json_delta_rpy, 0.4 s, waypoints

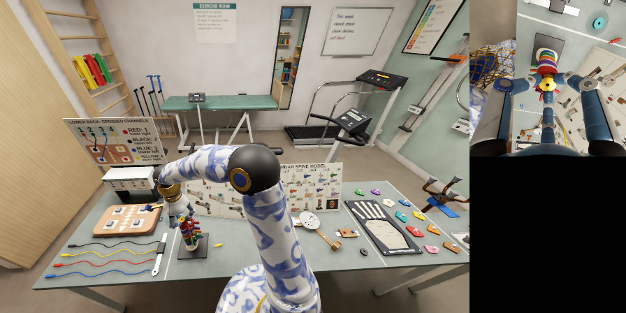R 408 304 253, 1 1 -100, 93 -36 0, 22, tips 0 -19 145, 17 9 145, -16 10 144. Base. Camera 25 139 852, 78 -12 -61, -15 -99 0

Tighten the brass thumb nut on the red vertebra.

{"arm": {"position": {"x": 1.1, "y": -2.1, "z": -1.1}, "rotation": {"roll": 0.1, "pitch": 0.4, "yaw": -55.4}, "grip": 0.05, "thumb": {"thumb_x": 0.0, "thumb_y": 11.7, "thumb_z": -5.4}, "index": {"index_x": -16.9, "index_y": -4.9, "index_z": -7.0}, "middle": {"middle_x": 14.0, "middle_y": -10.1, "middle_z": -8.4}}, "base": {"forward": 0.0, "left": -0.1, "turn_left": 0.0}}
